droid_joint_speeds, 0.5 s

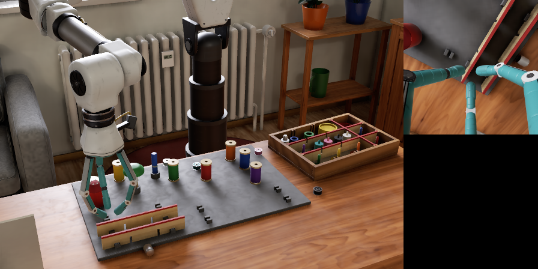R joints 77 68 -89 82 86 -78 22, 562 -571 911, 0 0 -100, 99 -12 -1, 19, tips 0 -16 199, 13 8 199, -14 8 199. Torso joints 440. Base. Camera 1405 -830 1534, -77 44 -46, 50 87 -1

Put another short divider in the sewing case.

[-0.11, -0.05, -0.01, -0.08, -0.02, 0.12, -0.02, 0.89, 0.000, 0.000, 0.000, 0.000, 0.000, 0.000, 0.000, 0.000, 0.000, 0.000, 0.000, 0.000, 0.000]
